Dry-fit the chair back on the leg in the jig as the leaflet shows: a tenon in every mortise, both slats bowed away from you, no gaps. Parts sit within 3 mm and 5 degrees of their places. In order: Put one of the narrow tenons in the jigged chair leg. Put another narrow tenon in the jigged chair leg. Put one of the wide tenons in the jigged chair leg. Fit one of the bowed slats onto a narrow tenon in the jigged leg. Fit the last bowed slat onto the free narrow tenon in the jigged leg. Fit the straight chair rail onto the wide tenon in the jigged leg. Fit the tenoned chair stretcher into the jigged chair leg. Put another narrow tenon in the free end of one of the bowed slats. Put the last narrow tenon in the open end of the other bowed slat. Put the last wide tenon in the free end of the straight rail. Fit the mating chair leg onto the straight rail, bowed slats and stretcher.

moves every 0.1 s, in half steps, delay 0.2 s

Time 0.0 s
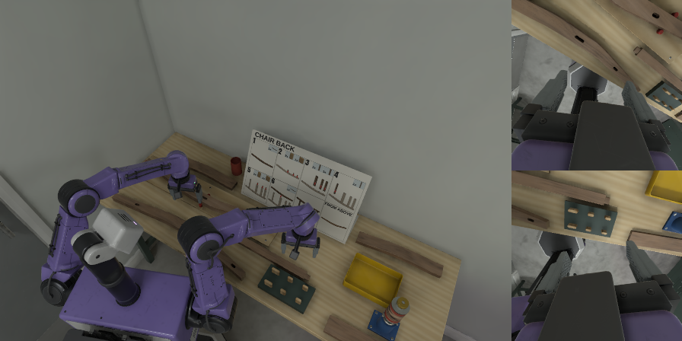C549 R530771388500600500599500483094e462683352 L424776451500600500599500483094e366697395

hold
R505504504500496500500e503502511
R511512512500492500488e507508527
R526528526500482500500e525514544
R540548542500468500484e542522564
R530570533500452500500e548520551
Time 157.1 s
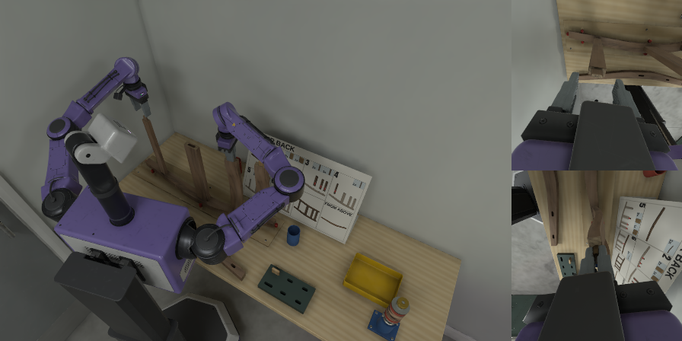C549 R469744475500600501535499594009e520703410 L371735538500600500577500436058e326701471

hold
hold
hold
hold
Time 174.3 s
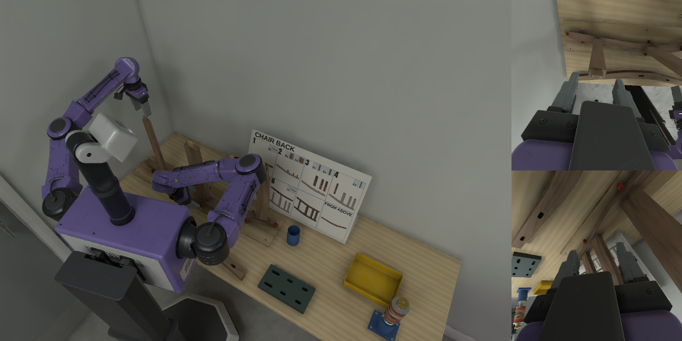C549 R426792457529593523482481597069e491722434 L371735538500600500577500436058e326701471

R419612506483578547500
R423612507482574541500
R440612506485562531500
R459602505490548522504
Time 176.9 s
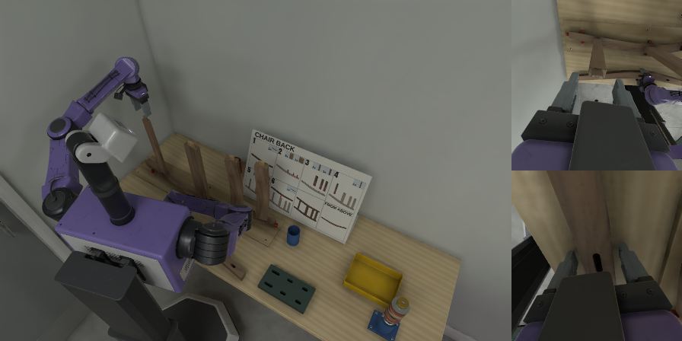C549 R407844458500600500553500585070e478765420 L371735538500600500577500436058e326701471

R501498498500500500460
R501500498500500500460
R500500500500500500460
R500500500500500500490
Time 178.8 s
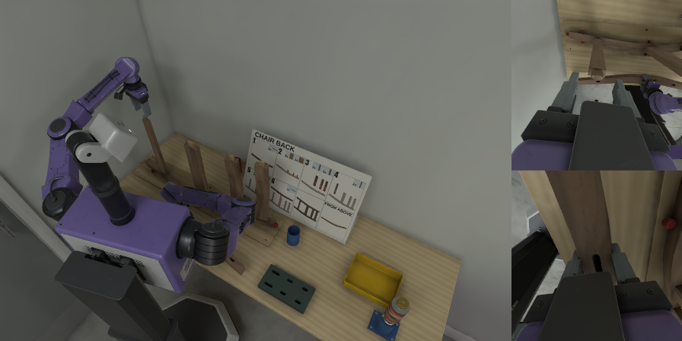C549 R407825458501600500553500585048e483756425 L371735539500600500577500436058e326701471

R498378501503500503500
R497380503512496503500
R498382508524494505500
R499382510534492499500
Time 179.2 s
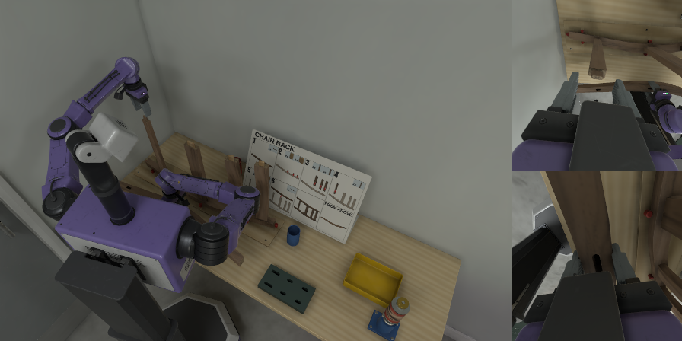C549 R407804458501600501553499585048e486746430 L371735539500600500577500436058e326701471

R502384515539492494500e510442517
R501388517541492489500e496442520
R501394519542492485500e488446520
R500402521541494480500
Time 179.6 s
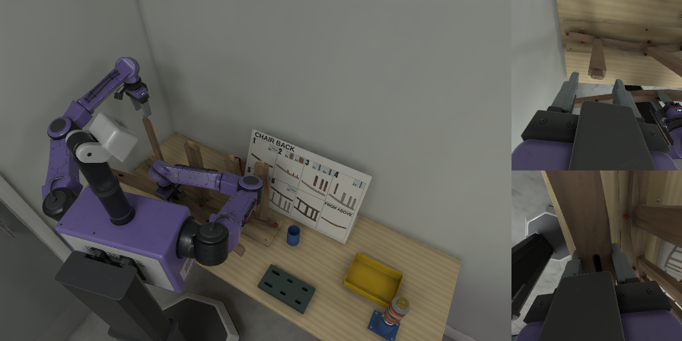C549 R407785460502598520548481585048e488736433 L371735539500600500577500436058e326701471

R502406523538492475500
R503408526539490474500
R503410528540488470500
R503414528538488469500
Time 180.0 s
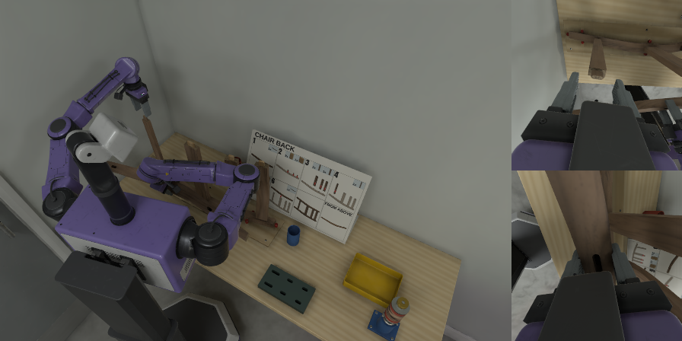C549 R408769464514590542540456580048e483722437 L371735539500600500577500436058e326701471

R502416530536486467500
R501418532536484467500
R498418535536480467500
R498422537536478467500
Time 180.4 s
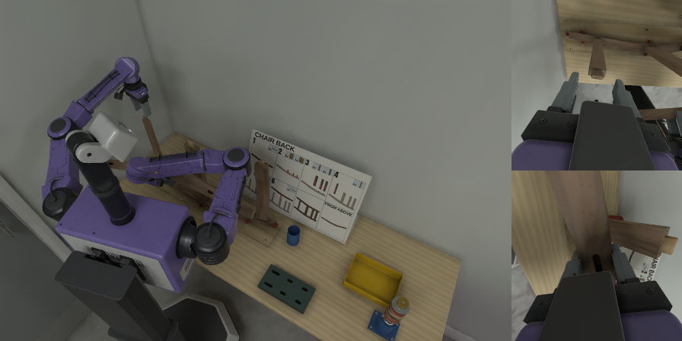C549 R409754470527574562522433571048e477704438 L371735539500600500577500437058e326701471

R498424537536478467500
R496430536536476469500
R495434538537476473500
R492436542537474473500
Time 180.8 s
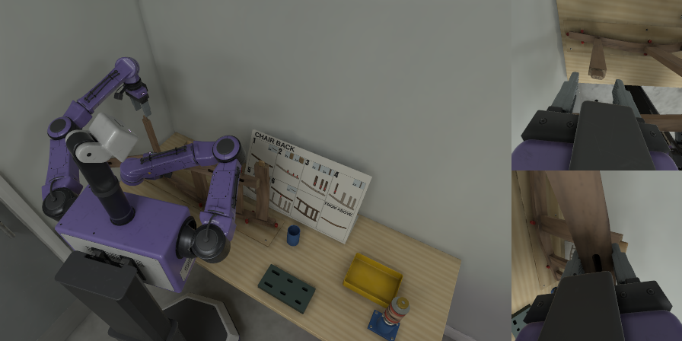C549 R409742476531552579497417556048e473691435 L371735539500600500577500436058e326701471

R494436542538474475500
R495440540538474475500
R495442538539474480500
R497442534540474482500
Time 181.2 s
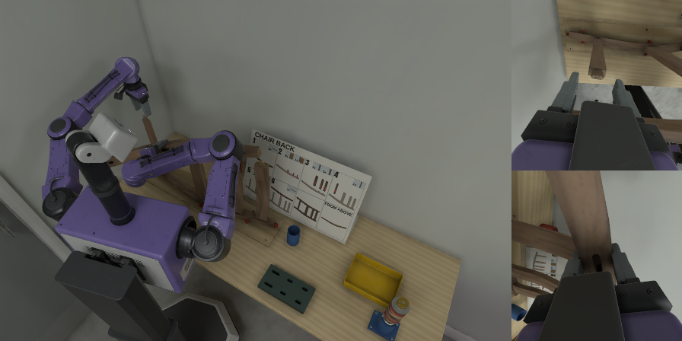C549 R407732483525532591477410538048e473687433 L371735539500600500577500436058e326701471

R501442532542474485500
R507444525541476487500e524478482
R515446519541478489500e526476480
R523452507542480491500
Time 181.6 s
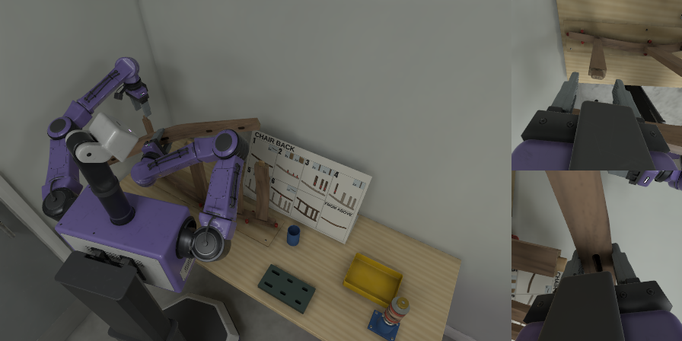C549 R407722490509505600461408508048e478683430 L371735539500600500577500437058e326701471

R531460494541480493500
R535472481543480495500e537498486
R537480471544480498500e538508490
R539488463543480502500
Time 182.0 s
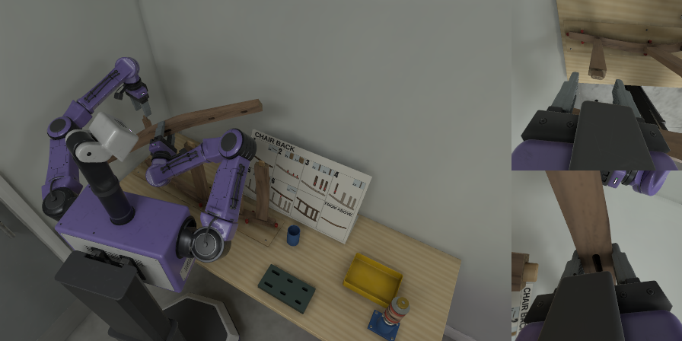C549 R411714491495480598457412480048e484679426 L371735539500600500577500437058e326701471

R536492460543480502500
R535496456543482504500
R536498454543484508500
R536502452544480513500
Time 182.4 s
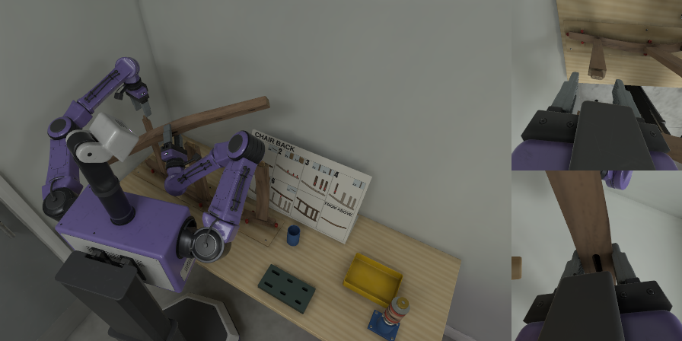C549 R417712485483456588461421453048e488680425 L371735539500600500577500436058e326701471

R541506449545478519500
R546506449544478521500
R551508446542480522500
R552510442540482520500
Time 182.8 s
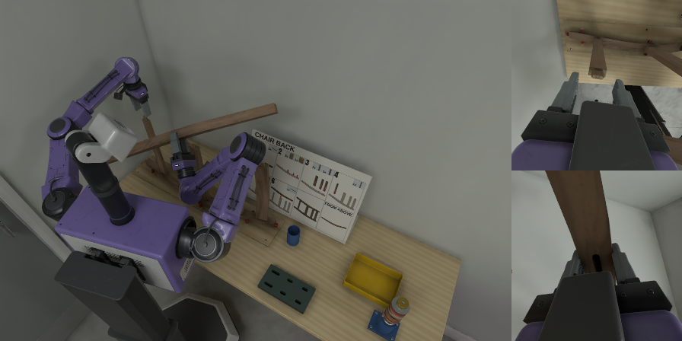C549 R424713477478434571475433430048e493689428 L371735539500600500577500437058e326701471

R552510440538486519500 L501496496
R543508452529492514500 L507488491
R530504467518496509500e543560479 L518476486500504500505
R516502482e523538486 L540456468500514500500
